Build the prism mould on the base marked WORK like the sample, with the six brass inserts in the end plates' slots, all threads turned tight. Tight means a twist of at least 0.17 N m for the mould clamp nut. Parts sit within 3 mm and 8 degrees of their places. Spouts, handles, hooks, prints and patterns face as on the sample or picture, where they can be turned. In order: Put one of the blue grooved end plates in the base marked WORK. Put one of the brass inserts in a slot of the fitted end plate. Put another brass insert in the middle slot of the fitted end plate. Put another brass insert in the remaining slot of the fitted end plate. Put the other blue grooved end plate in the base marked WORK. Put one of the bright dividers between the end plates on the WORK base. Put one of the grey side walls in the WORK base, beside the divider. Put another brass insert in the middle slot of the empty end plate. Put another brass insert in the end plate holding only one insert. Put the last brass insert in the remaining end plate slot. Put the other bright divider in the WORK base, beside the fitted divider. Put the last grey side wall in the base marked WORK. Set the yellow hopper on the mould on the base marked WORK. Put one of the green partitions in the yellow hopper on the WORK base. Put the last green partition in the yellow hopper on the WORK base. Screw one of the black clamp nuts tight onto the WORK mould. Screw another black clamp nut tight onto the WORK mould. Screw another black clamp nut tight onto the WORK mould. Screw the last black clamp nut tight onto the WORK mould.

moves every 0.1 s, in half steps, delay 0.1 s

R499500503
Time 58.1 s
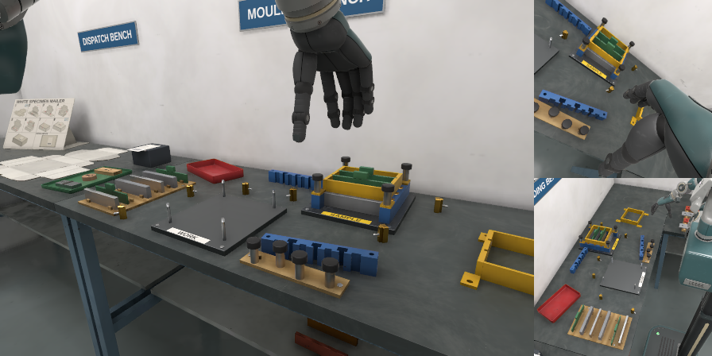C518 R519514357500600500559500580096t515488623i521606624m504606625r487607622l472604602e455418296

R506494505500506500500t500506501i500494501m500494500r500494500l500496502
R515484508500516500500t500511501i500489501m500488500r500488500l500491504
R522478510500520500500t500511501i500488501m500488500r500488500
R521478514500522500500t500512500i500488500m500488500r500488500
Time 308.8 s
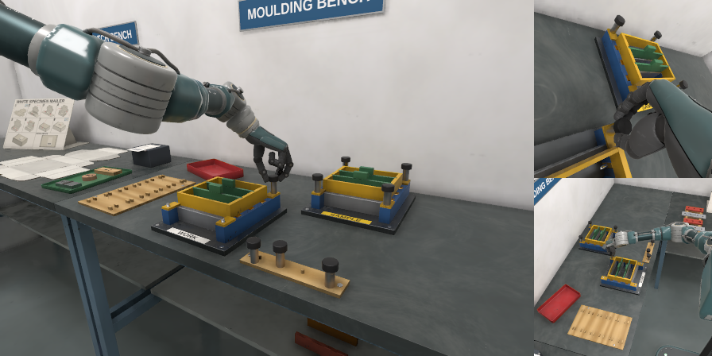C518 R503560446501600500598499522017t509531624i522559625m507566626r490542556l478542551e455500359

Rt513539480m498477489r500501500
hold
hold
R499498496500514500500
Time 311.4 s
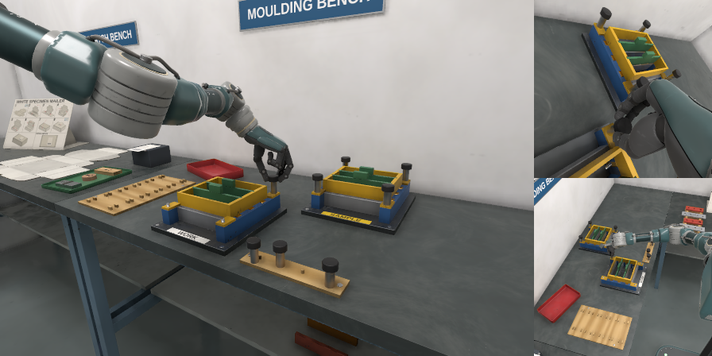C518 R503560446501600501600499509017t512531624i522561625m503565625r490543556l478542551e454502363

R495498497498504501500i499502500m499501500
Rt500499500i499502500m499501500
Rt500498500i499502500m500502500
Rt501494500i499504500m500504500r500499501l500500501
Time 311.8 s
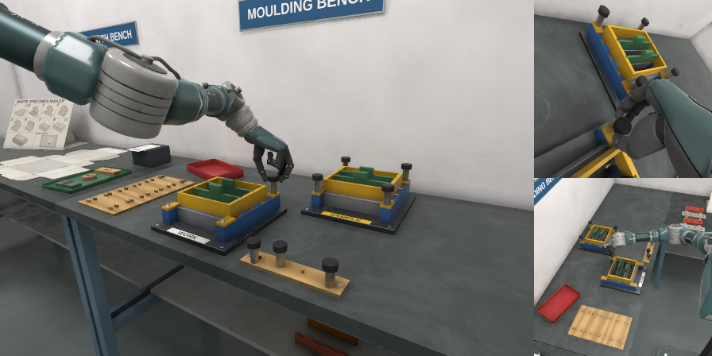C518 R503560446501600500600499506022t511529624i523564625m502568626r490543556l478542551e454502364

Rt502490500i500510500m502510500r500498503l500499504
Rt502492500i501511499m503507499r500497504l500499503
Rt502496501i501507500m503502500r500499506l501498505
Ri501501500m502498500r500499504l501500503
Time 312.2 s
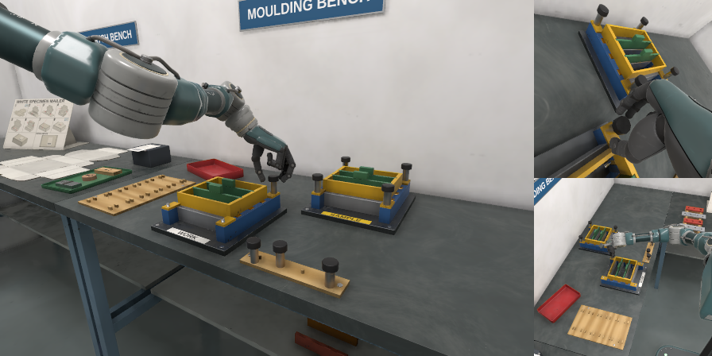C518 R503560446501600500600499506039t513520624i522573625m504576625r490541559l478541554e454502364

Rl500501503
R496496499r500500502l500500502
Rr500500502
R497492499r500500502
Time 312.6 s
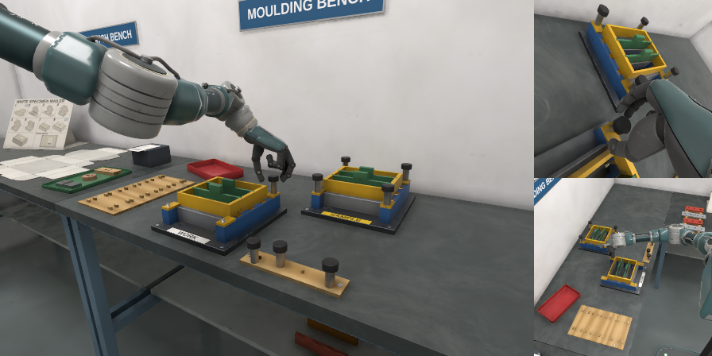C518 R503560446501600500600499506040t514519625i523574625m506574625r490540563l478541557e454502364

R498478501r500500502l501500501
R497462499500498500500l501500501
R496458489500484500500
R499460475500466500500l500499501
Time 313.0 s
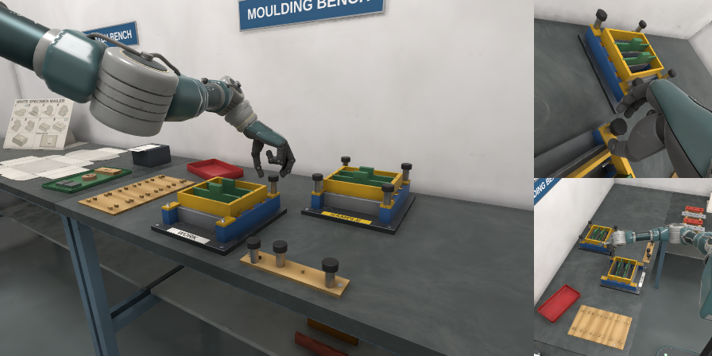C518 R502555446501600500600499508040t514519625i523574625m506574625r490540566l479540559e455500361

R501470462500448500500
R501480456500438500500
R498490453500432500500
R498494453500432500500
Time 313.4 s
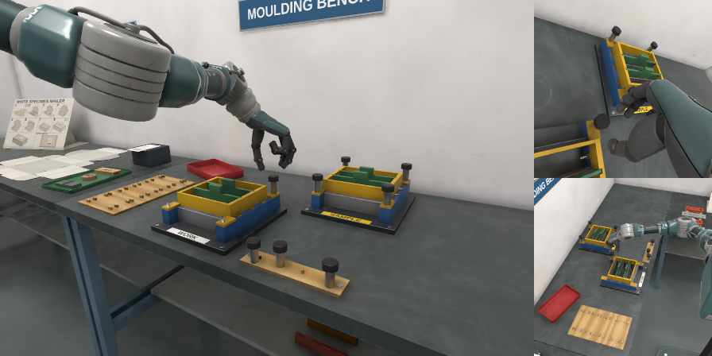C518 R503550439500600500592500539040t514519625i523574625m506574625r490540566l479539560e457494349

R499498450500432500500
R500502446500434500500
R501506443500436500500
R501510443500438500500
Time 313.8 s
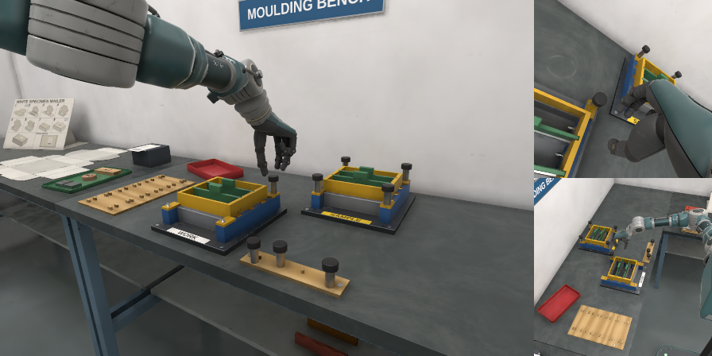C518 R503550428500600499562501578040t514519625i523574625m506574625r490540566l479539560e457484335

R502512441500438500500
R501512437500440500500
R499516429498438501500
R500518418498434501500
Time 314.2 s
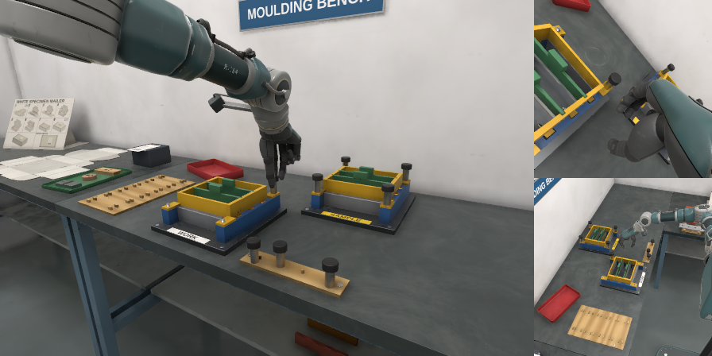C518 R504552416500600499522501598040t514519625i523574625m506574625r490540566l479539560e456479329

R500522408501434502500
R499524396503438501500
R498530392500448500500
R499536398500462500500
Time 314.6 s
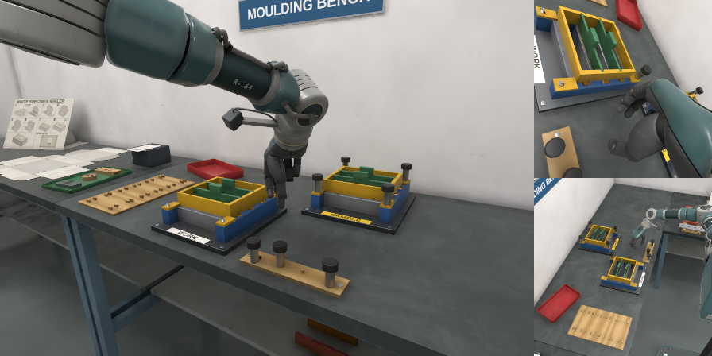C518 R504557397499600499476501597040t514519625i523574625m506574625r490540566l479539560e454480326

R500538420500478500500e499512503
R498538453498490501500
R498528480498496501500
hold
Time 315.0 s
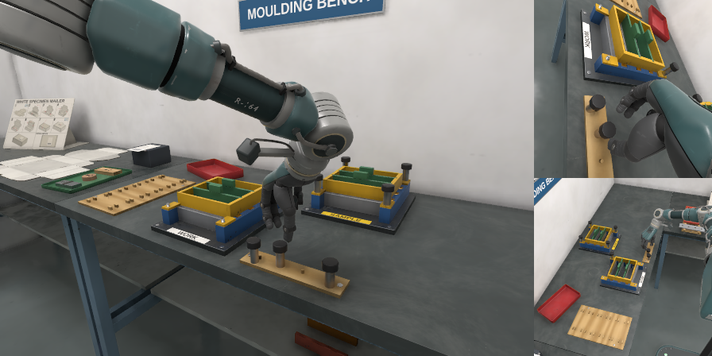C518 R505565380499600499459501591040t514519625i523574625m506574625r490540566l479539560e454481325

hold
R496496499
hold
R496502499t501507500i500495500m500495500
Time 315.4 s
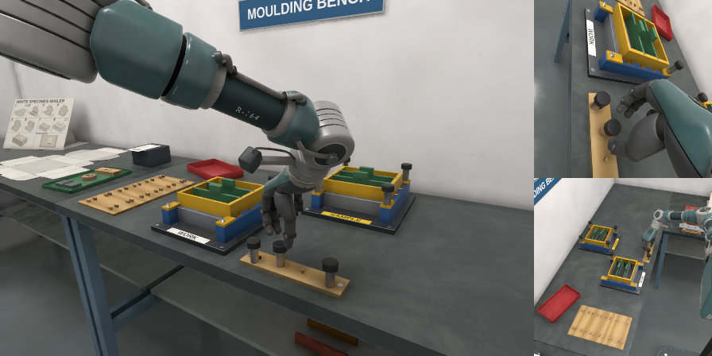C518 R504566379498600498458501591040t514519625i523574625m506574625r490540566l479539560e454483326

R494510500501500497500
R494520500t501507500m500495500
R496526499t500506500i500495500m500495500
R496522501t500506500m500495500
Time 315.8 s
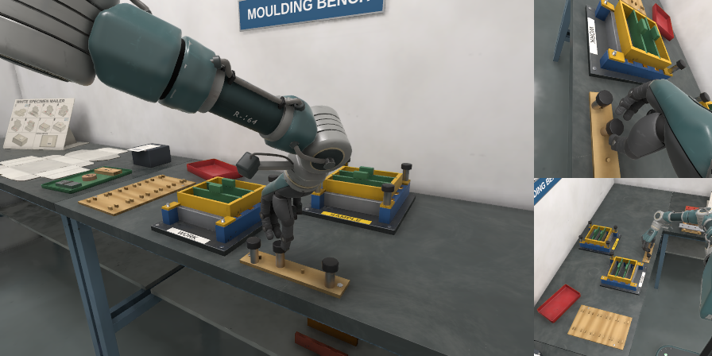C518 R504569379499600499458501591028t515526625i523569625m506569625r490540566l479539560e453484326

R496510501t500505500i500495500m500495500
Rt500500499i500495500m501500500
Rt500507498i500498500m500498499
Rt501515495i499496498m500494497r500500498l500500498
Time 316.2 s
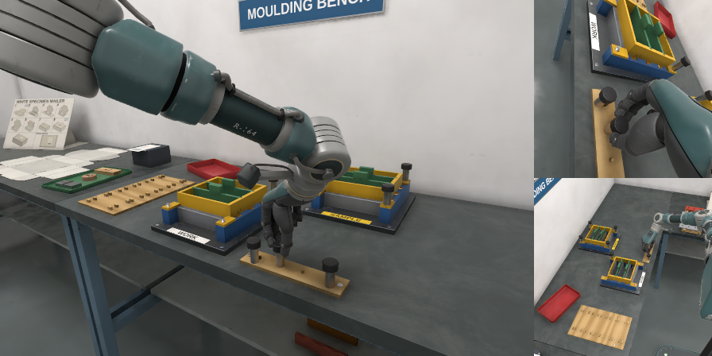C518 R504572379499600499458501591022t515528625i524565626m506566626r490540566l479539560e453486327

Rt502523493i499493497m499491496r500500497l501500497
Rt502522493i499491497m500490496
Rr500500497l501501497
R496490499r500500497
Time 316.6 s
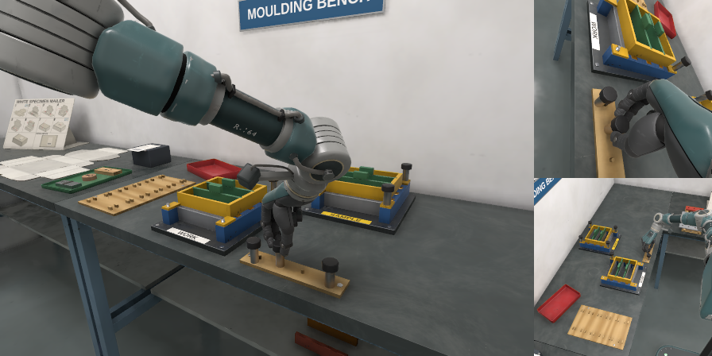C518 R504572379499600499458501591020t515530624i524565625m506565625r490540563l479539557e453486327

R496474499l500500498
R494454502500498500500r500500497l500500498
R492438502500494500500
R484432509500480500500r500501497l500501498
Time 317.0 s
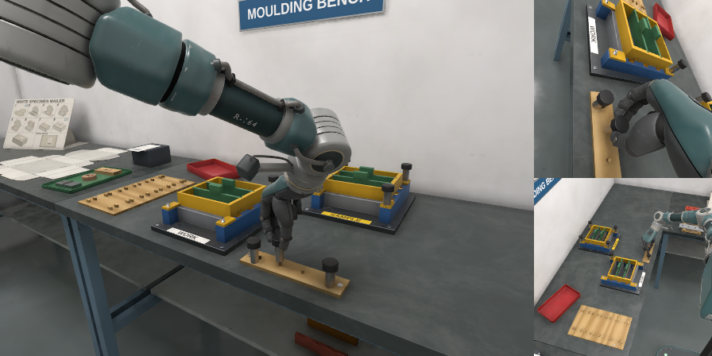C518 R504566380499600499457501590020t515530624i524565625m507565625r490540560l479540554e454481325

R472434519502460499500
R463448528500446500500
R460464532500440500500t503520493r499501499l500501498
R458476532500438500500
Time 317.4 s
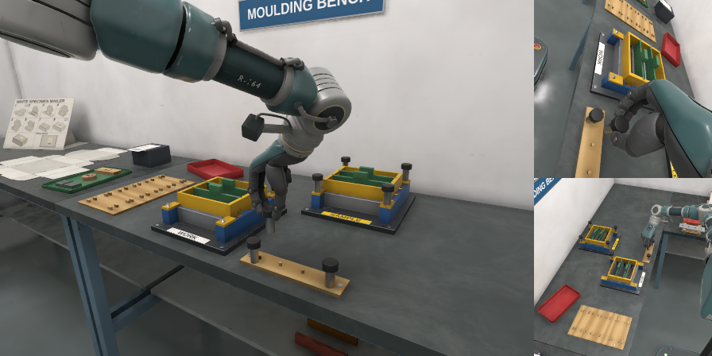C518 R499555383500600499436501577020t515530624i524565625m507565625r490541558l479541553e454479326

R457482530500438500500
R457488530500438500500r500501499
R457490530500438500500e512516544
R457490530498438501500e510516545
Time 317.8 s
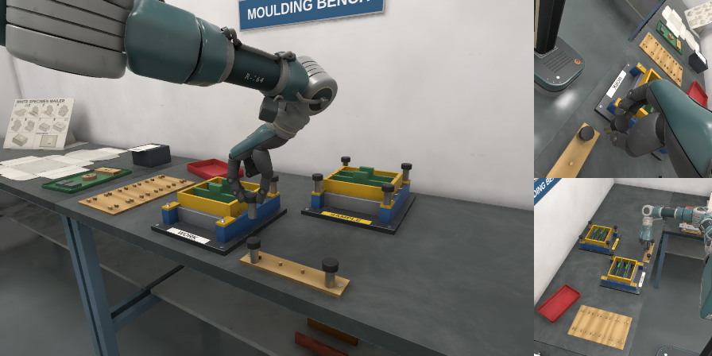C518 R490551391500600499407500536020t516531624i524565625m507565625r490542556l478541551e457484335

R455490531497438499500
R455494531498438501500
R457496530500438500500
R459502530500440500500
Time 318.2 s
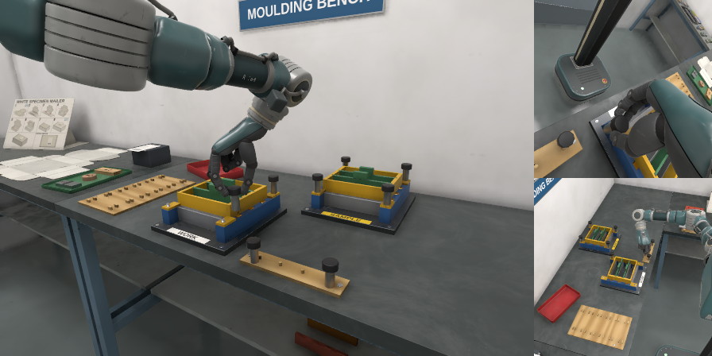C518 R483549396500600498400500496020t516531624i524565625m507565625r490542556l478541551e458487341

R463510528498444501500
R471518522498458501500e503508535
R483526512500478500500e505498522
R492522500
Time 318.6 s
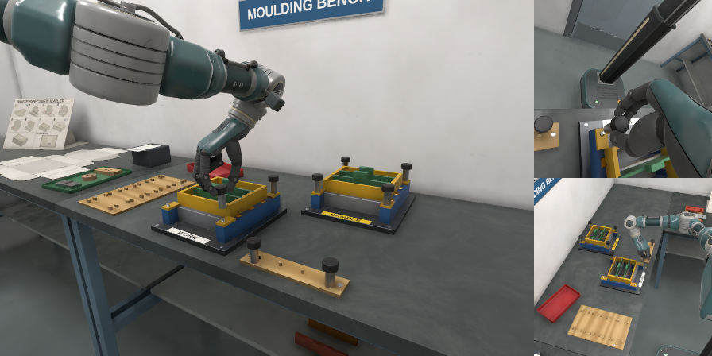C518 R476552402500600498409499458020t516531624i524565625m507565625r490542556l478541551e458490349

R497512497500498500500
hold
hold
hold
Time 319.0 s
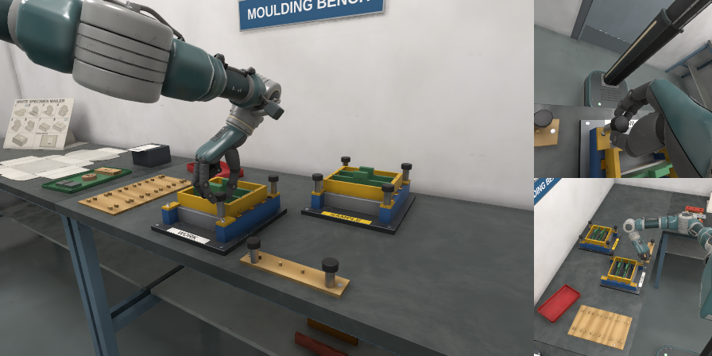C518 R475555403500600498411499455020t516531624i524565625m507565625r490542556l478541551e459490350

hold
hold
R497498497
hold
hold
R497498499
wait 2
R498502501
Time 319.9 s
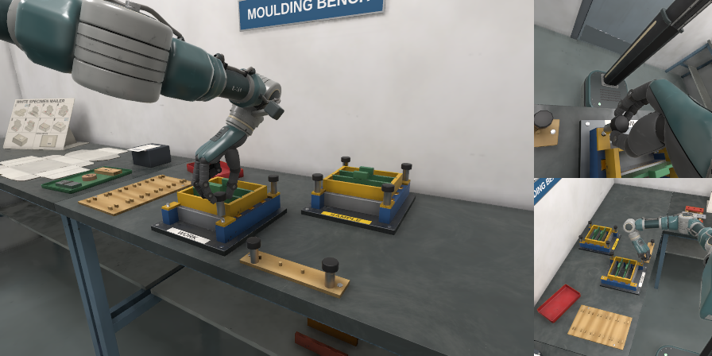C518 R476555402500600498411499455020t516531624i524565625m507565625r490542556l478541551e459490350

R499506503501500502500
R499508504
R500506506499500503500
R499506504
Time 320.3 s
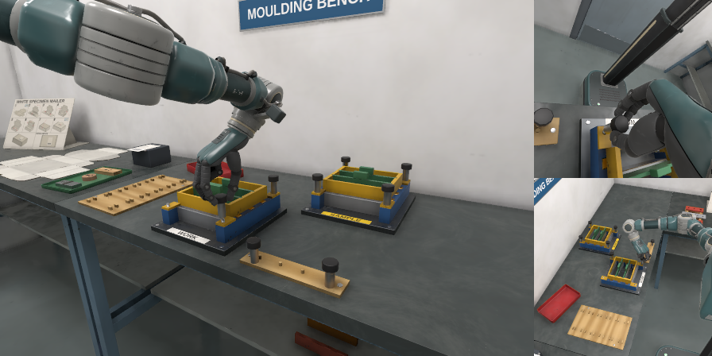C518 R476557403499600498411498455020t516531624i524565625m507565625r490542556l478541551e459491352

R498506501
R497506499
R497506497502504499500
R496506499502522499500
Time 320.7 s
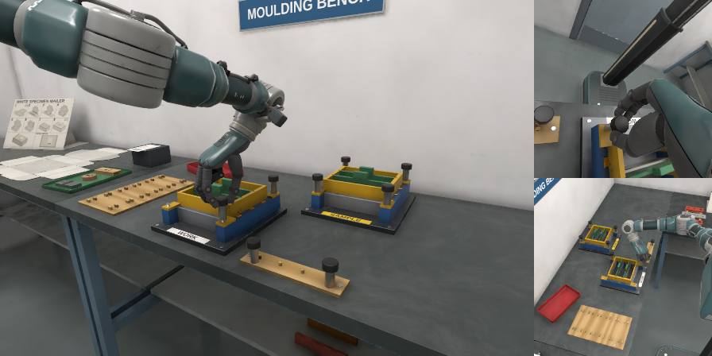C518 R476558403498600497411497455020t516531624i524565625m507565625r490542556l478541551e458491352

R496502499499544498500
R496500499499564498500t501519494i498490497r500501499
R496500499499580498500
R495500497500588500500
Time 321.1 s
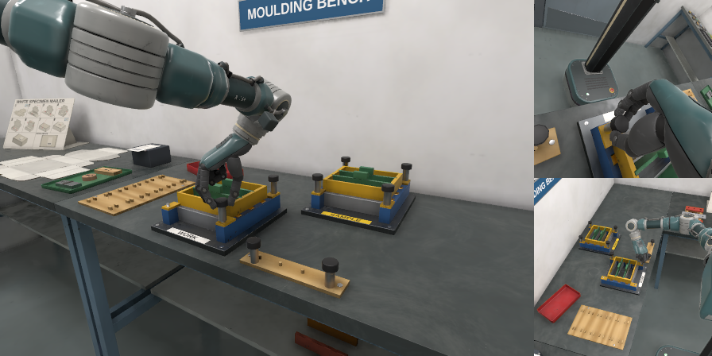C518 R476559403499600497400499497020t516530624i524565625m507565625r490543556l478541551e458491345

R496500499502588499500e491470432
R496500499502588499500
R494500500500586500500
R494500502500574500500
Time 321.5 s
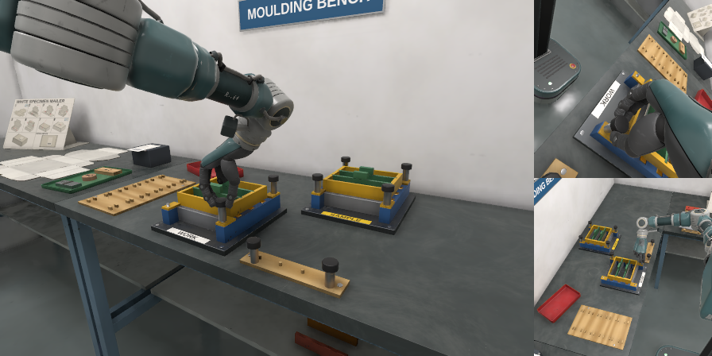C518 R476559403499600498418500558020t515530624i524565625m507565625r490543556l478541551e455483330

R494500502502556499500
R496500501502532499500
hold
hold
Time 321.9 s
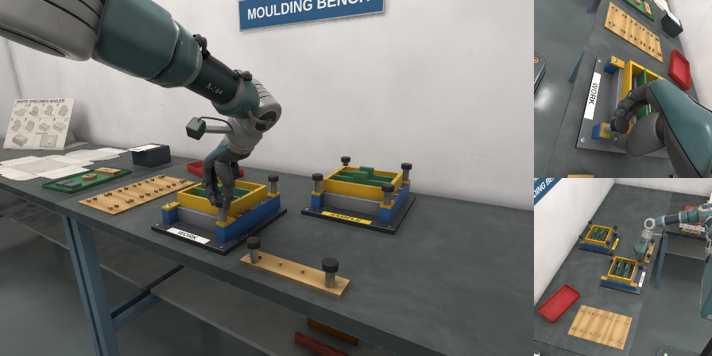C518 R475559403499600499437500578020t515530624i524564625m507565625r490543556l478541551e454478325

R498498501500500500500
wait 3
Rt502518495i499492498m499492498
Rt501507498i499497499m500497499
Rt500499500i500501500m500501500
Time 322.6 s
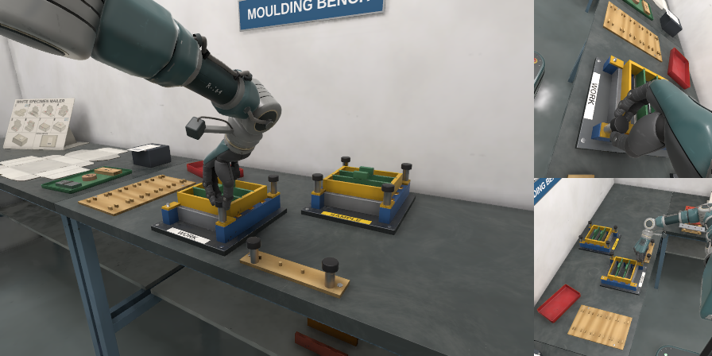C518 R475559403498600498437500578020t516530625i524564625m506565625r490543556l478541551e454478325

Ri500501500
Rt500499500i500502500m500502500
Rt500499500i500502500m500502500
Rt500496500i500504500m500504500
Rt499496500i500503500m500503500
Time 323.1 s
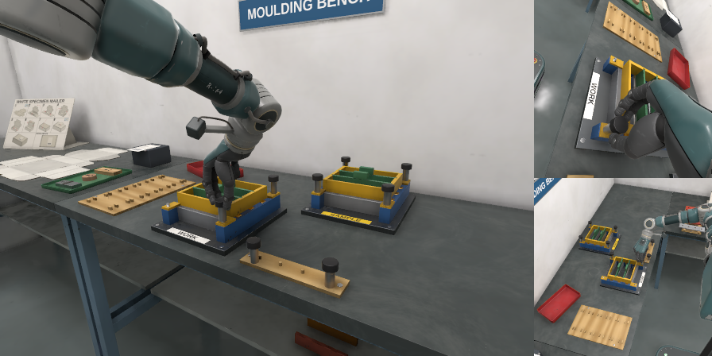C518 R476559403498600499437500578027t516526625i524568625m506568625r490543556l478541551e454478325

Ri500501500r500500501l500500501
Rr500498504l500499503
Ri500501500r500497505l501497504
Ri500501500r500498506l501498505
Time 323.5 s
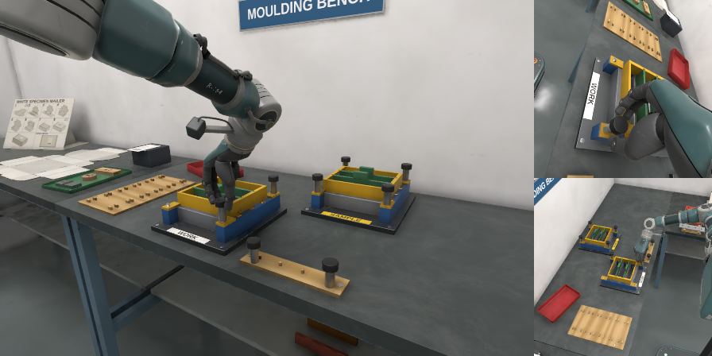C518 R476559403498600499437500578031t515523625i524569625m506570625r490541559l478540553e454478325

R497500499500498500500m500501500l500499503
R496500499499476498500l500500502
R496498499501448497500r500500502l500500502
R496498499499420498500r500500502
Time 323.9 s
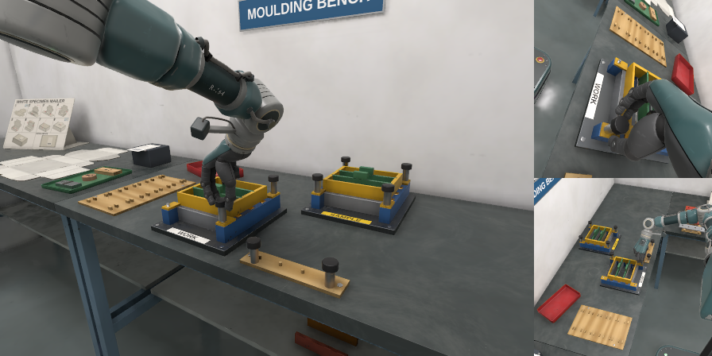C518 R475559403499600498428501570032t515523625i524570625m506571625r490540563l478539557e454479326

R497498499499402498500r500500502l501500502
R496498501497404499500r500500502l501500502
R496498501497420499500
R497498499498452501500
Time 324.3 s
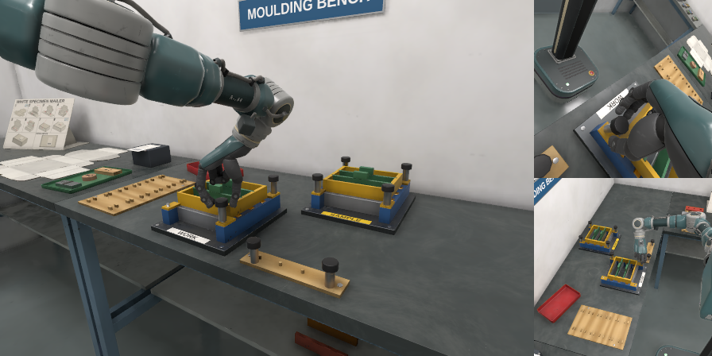C518 R476559403500600498401500512032t515523625i524570625m506571625r490540565l479539559e456489339

R497498499498482501500
hold
hold
R510502499500498500500t500502499i500499500m500498500
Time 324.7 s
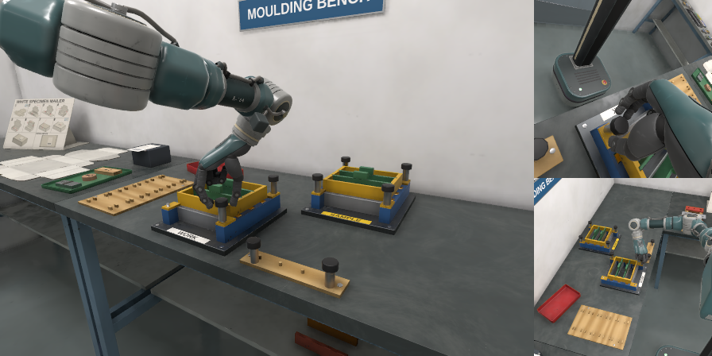C518 R476559403500600498400500498032t515523625i524570625m506571625r490540566l479539560e457491344

R523504505t500505499m500499500
R525502532t501511498i499496500m500496499r500500498l500501498
R513500555t501516496i499491498m499490497r500500497l500500497
R475502539t501517495i497483497m499489496r500500497l501500497e500502515
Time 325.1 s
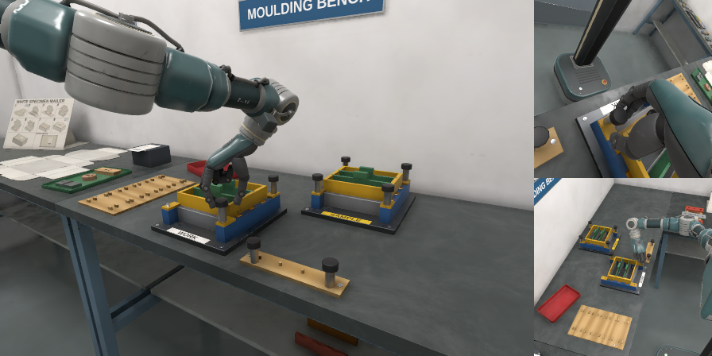C518 R479559406499600498400499497029t516530623i525579626m506569625r490540565l479539559e457493349

R440502496r500500497l501500497
R445498438t499486503i500503501m501505502r500500502l500500502
R481496405t499482505r500500502l500500502
R536498420t503482505r500501503
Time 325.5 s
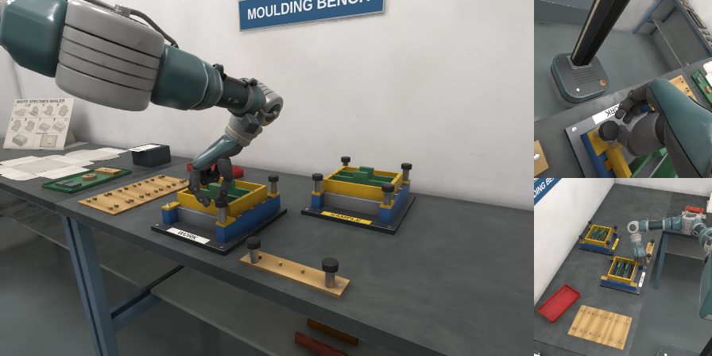C518 R471559405500600499400500496013t505537620i523565624m506565624r490540564l479539557e457491344

R576502447497502499500t513487505m500502501r500500502l500500502
R560502490t523490505
R508500546t511500501
R492496580t504503500
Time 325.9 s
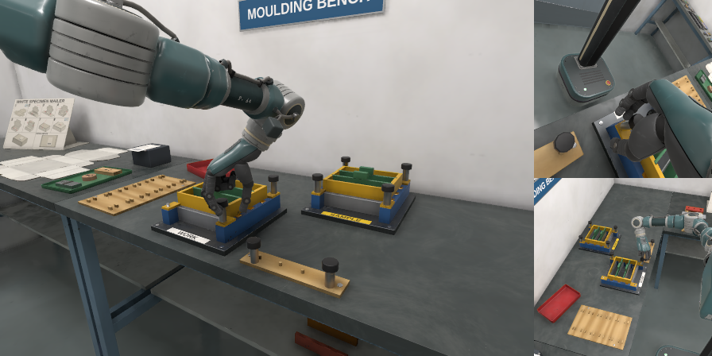C518 R481560397500600498400499497033t513521625i523568625m507570625r490540566l479539560e457490342

R491496593
R468500565m496486497
R442502510i498488499m498492498
R450500440m499498500
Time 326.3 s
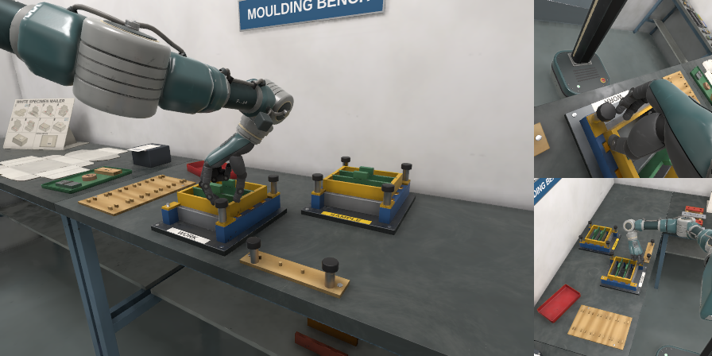C518 R475560411500600498400500496030t516525625i524570625m507568625r490540566l479539560e457494352

R484496402i500499500m500501501e496458415
R534496420e500470460
R560498458t512511500
R542498520t503505499
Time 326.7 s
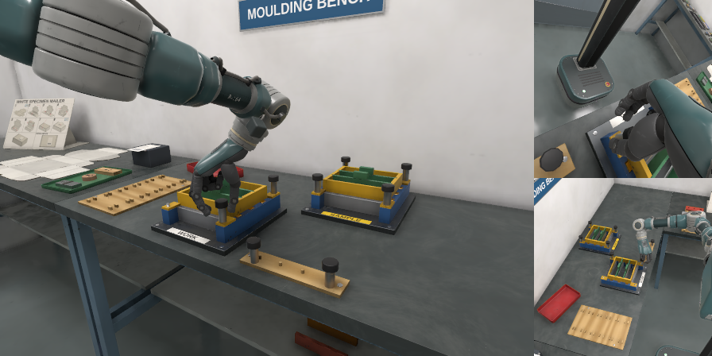C518 R476560395500600499400500497030t514523625i524568625m506568626r490540566l479539560e457488338

R505500561
R493500580t499500500
R495500590m497495499
R475502554m497487497
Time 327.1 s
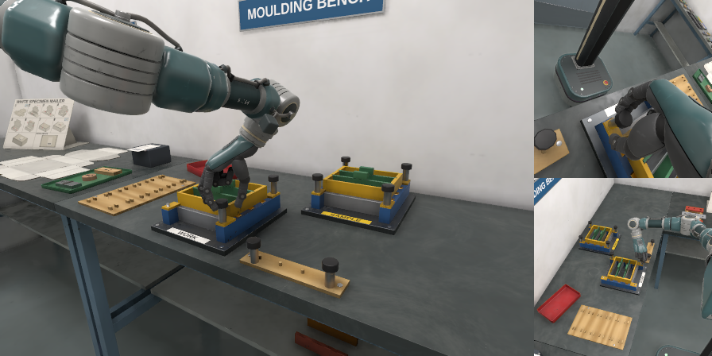C518 R479559405499600498400499496035t515526624i526578627m507575627r490540566l479539560e457493348

R442504501i498489499m499496499
R447500439i500497500m500500499
R483494405m500501500
R534496420i500501500
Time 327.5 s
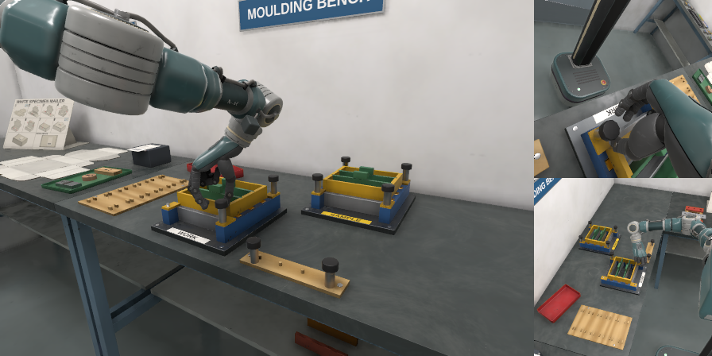C518 R471560404501600499400501496032t505520624i524567626m506568625r490540566l479539560e457492344

R562498457t512511500
R543498518t505505499
R505500561t501501500
R493500580e507520569
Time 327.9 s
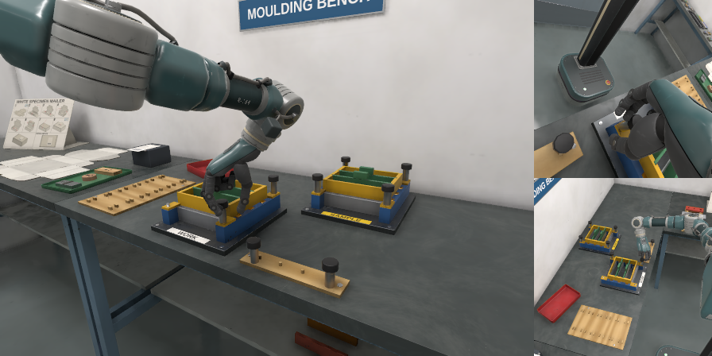C518 R480560397500600497400500497027t515526624i524568626m507569625r490540566l479539560e457491342

R495500592
R474502556m498488498
R442504503i498489498m500496499
R447500439m500499500
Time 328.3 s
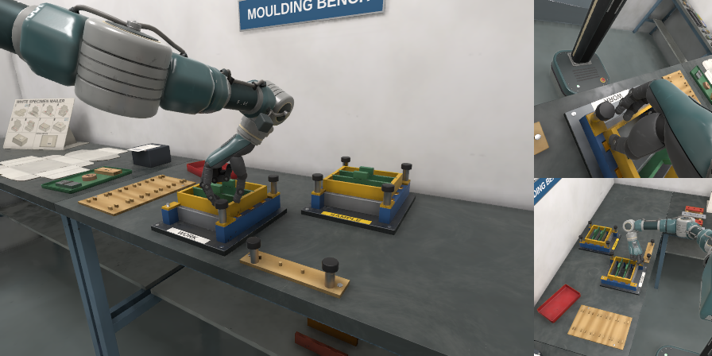C518 R474560410500600498400500496028t515525625i524569625m506567625r490540566l479539560e457494349

R482496403i500499500m500501500
R534496420i500501500
R562498457t512511499
R544498520t504505499
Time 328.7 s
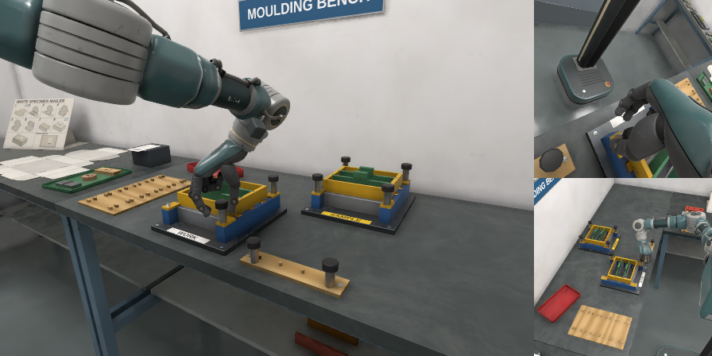C518 R476560395500600498400500497030t513523625i524568625m506568625r490540566l479539560e456489338

R505500561t501501500
R493500580
R495498592m498497500
R470502560i500499500m497487498
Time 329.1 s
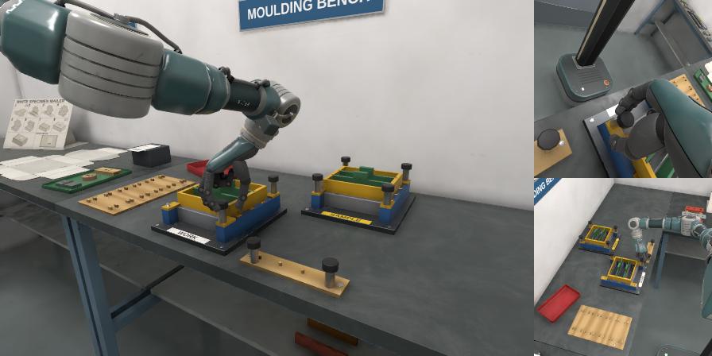C518 R479560403499600497400499496036t515525624i527573626m508579627r490540566l479539560e457493347

R441502519i496489499m498490498e497494465
R449502445i498494500m499498500e496472421
R485496404i499499500m500501500
R533496418
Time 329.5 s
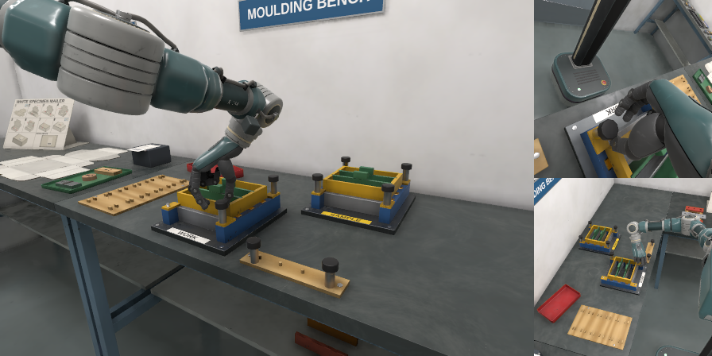C518 R471560405501600499400501496029t506523624i523567625m506567625r490540566l479539560e457492345

R567498452t514504501m500501500
R544500507t517507500
R505500557t504502500
R493500580
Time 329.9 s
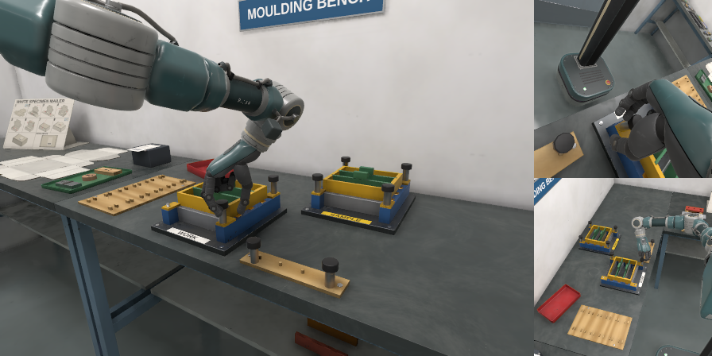C518 R480560397500600498400500497027t516526624i523568625m507568625r490540566l479539560e457491342

R494498594t499499500
R460500580
R423502556i500501500m491493499
R439500492m492486497
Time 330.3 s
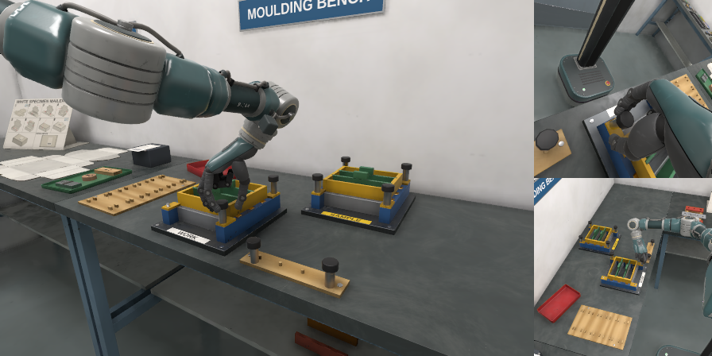C518 R474560407500600498400500495030t516525624i524569625m507570626r490540566l479539560e457495349

R485498419m499497499
R542498413m501500500
R569498445t509501501m501502500
R536498493t522501503e506502527
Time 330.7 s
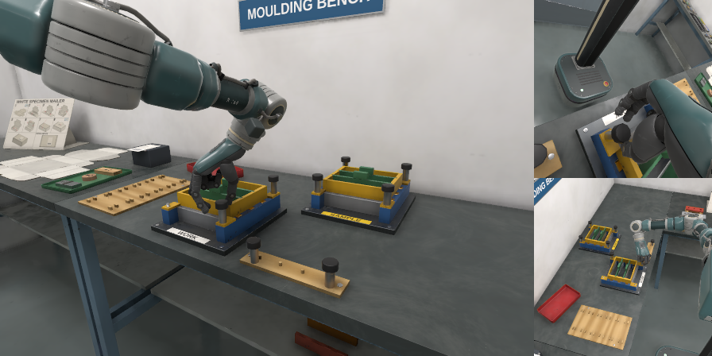C518 R478560397500600498400500496030t510524624i524569625m506569625r490540566l479539560e456491341

R479496546t506501501
R466494551t502500500
Rt499500500m499500501
hold
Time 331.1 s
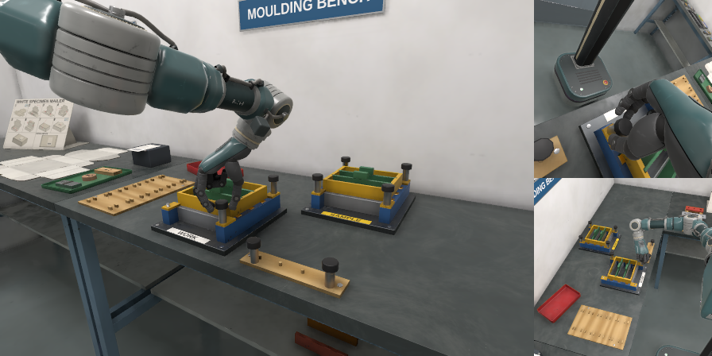C518 R475560402500600498400500497029t516525624i524569625m506569625r490540566l479539560e457492343

hold
hold
hold
R496498499
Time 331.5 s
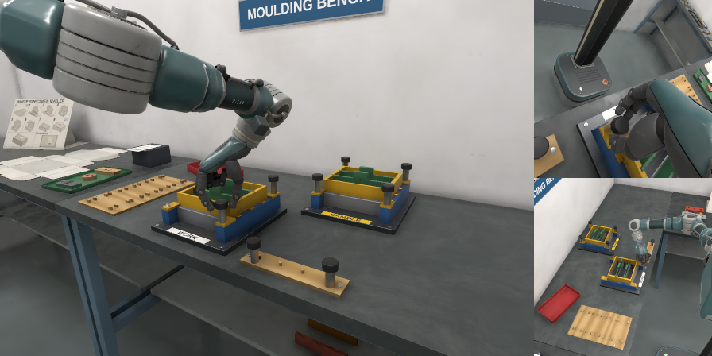C518 R476560403500600498400500497028t515525624i524569625m506568626r490540566l479539560e457492344

hold
hold
R497500497
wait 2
Rt500505500i500495500m500494499
